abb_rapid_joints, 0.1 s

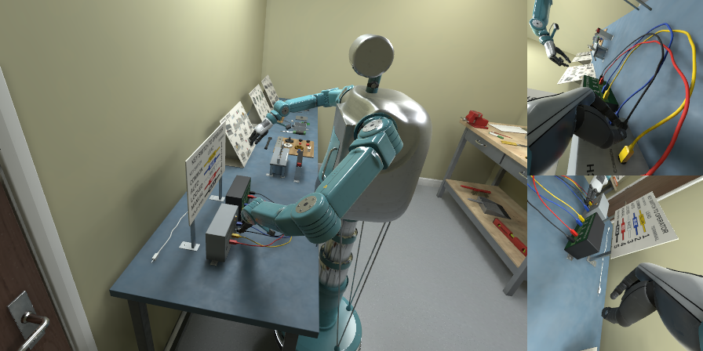R joints 28 78 -42 115 71 -33 -32, 452 -343 214, 40 -17 -90, 52 85 7, 10, tips 16 29 124, 15 65 125, 6 43 74. L joints 54 51 -92 99 83 -19 -64, 417 153 58, 41 -8 -91, 5 100 -7, 0, tips 15 -35 124, 16 -56 125, 6 -44 65. Torso joints 463. Base. Camera 287 1014 770, 7 -88 -48, -99 -12 8
T_ROB_R: MoveAbsJ [27.7,78.3,-41.7,114.9,71.4,-33.4,-32.4], vmax, fine, tool0;
T_ROB_R: g_MoveTo 10.2;
T_ROB_R: Set_thumb [15.5,28.8,124.3];
T_ROB_R: Set_index [15.1,64.7,125.3];
T_ROB_R: Set_middle [6.1,43.3,74.1];
T_ROB_L: MoveAbsJ [53.5,51.3,-91.8,98.7,82.7,-18.8,-64.4], vmax, fine, tool0;
T_ROB_L: g_MoveTo 0.4;
T_ROB_L: Set_thumb [15.0,-34.7,123.7];
T_ROB_L: Set_index [16.2,-55.9,124.8];
T_ROB_L: Set_middle [6.3,-44.2,65.2];
Set_torso [463.4];
Set_base [0.0,0.0,0.0];

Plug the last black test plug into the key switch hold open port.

T_ROB_R: MoveAbsJ [27.8,78.2,-41.7,114.8,71.5,-33.5,-32.5], vmax, fine, tool0;
T_ROB_R: g_MoveTo 10.3;
T_ROB_R: Set_thumb [15.9,28.6,124.3];
T_ROB_R: Set_index [14.9,64.4,125.2];
T_ROB_R: Set_middle [5.7,43.5,73.8];
T_ROB_L: MoveAbsJ [53.9,50.6,-91.6,97.5,84.8,-19.3,-66.2], vmax, fine, tool0;
T_ROB_L: g_MoveTo 0.0;
T_ROB_L: Set_thumb [15.0,-48.7,118.7];
T_ROB_L: Set_index [18.2,-42.9,119.8];
T_ROB_L: Set_middle [6.3,-45.2,63.4];
